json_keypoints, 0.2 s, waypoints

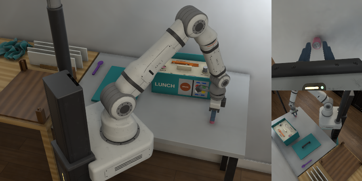R 550 -51 42, -1 0 -100, 76 65 0, 31. Base. Camera -426 -898 1177, 42 67 -62, 84 -54 -1
{"arm": {"points": [550.8, -51.1, 162.4, 530.7, -67.2, 42.5, 569.1, -34.3, 42.3]}, "base": [0.0, 0.0, 0.000]}

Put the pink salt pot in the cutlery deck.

{"arm": {"points": [549.4, -51.0, 150.7, 530.2, -66.6, 30.7, 567.5, -34.7, 30.6]}, "base": [0.2, 0.0, 0.000]}
